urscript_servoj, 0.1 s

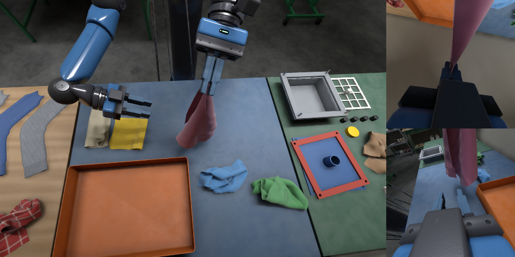R joints 15 7 78 66 -102 -100, 461 -113 200, 1 93 -38, 100 -1 0, 32. L joints -24 -3 134 -9 -74 -162, 519 57 400, 82 -20 -54, 14 98 -15, 6. Torso joints 840. Base. Camera 738 10 704, -39 5 -92, 0 100 6
servoj([0.2669, 0.1204, 1.3671, 1.1531, -1.7770, -1.7537]) # right
rq_move(169) # right
servoj([-0.4192, -0.0565, 2.3434, -0.1589, -1.2952, -2.8245]) # left
rq_move(238) # left
set_torso([0.840])
set_base([0.000, 0.000, 0.0000])

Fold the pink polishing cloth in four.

servoj([-0.4189, -0.0844, 2.3362, -0.1584, -1.2100, -2.8369]) # left
rq_move(241) # left
